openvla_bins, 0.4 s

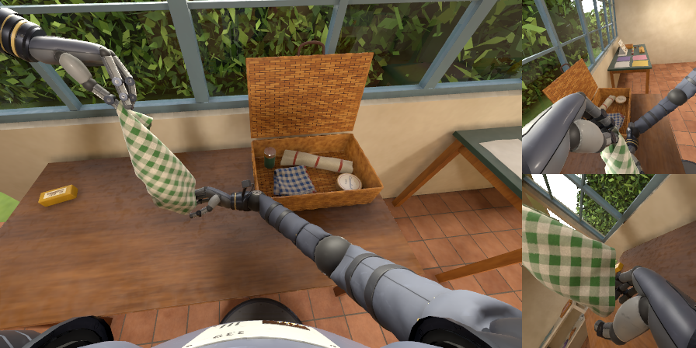R -231 110 642, -78 47 -41, -62 -62 48, 42, tips 15 18 124, 21 76 125, 4 75 125, -12 76 121, -28 78 109. L -266 -135 381, 41 78 47, -81 54 -20, 0, tips 15 -40 126, 22 -53 126, 4 -53 127, -12 -47 122, -28 -49 109. Base. Head 0 52. Camera 765, 0 -62 -79

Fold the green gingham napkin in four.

128 129 125 128 128 128 81 128 133 128 128 125 128 128 123 128 128 123 128 128 123 128 128 128 128 128 128 128 0 128 128 128 128 128 128 128 128 128 128 128 128 128 128 128 128 128 128 128 128
